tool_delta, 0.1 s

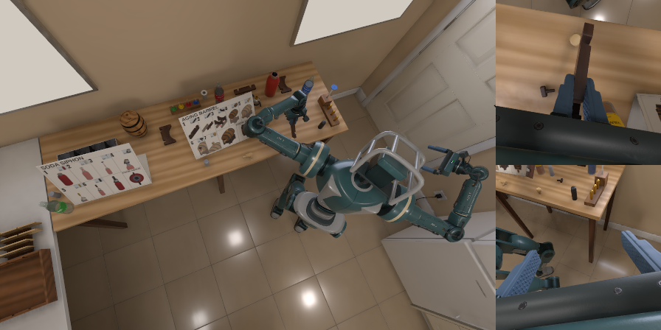R 965 1051 387, -63 55 55, 59 -11 80, 110. L 346 1210 636, 8 99 -14, -96 4 -28, 13. Base. Camera 1380, 7 95 29, 100 -7 0

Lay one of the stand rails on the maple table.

R500500500 L510519520484501531487 B500500500
